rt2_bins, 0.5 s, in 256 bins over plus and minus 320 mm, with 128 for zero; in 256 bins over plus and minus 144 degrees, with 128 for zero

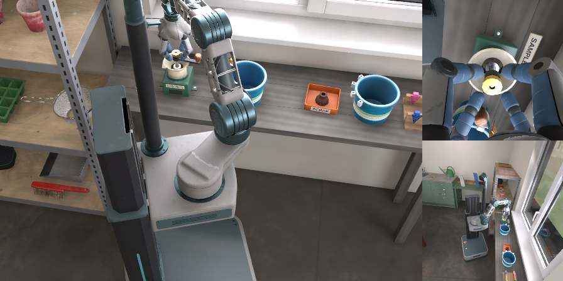R 67 513 178, 0 0 -100, 77 63 0, 45, tips 0 -32 157, 32 0 157, 0 33 157, -33 0 157. Base. Camera -66 -921 1494, 11 61 -79, 98 -19 -1

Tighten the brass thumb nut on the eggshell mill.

0 128 128 128 128 128 183 183 128 128 128 128 128 128 128 128 128 128 128 128 128 128 128
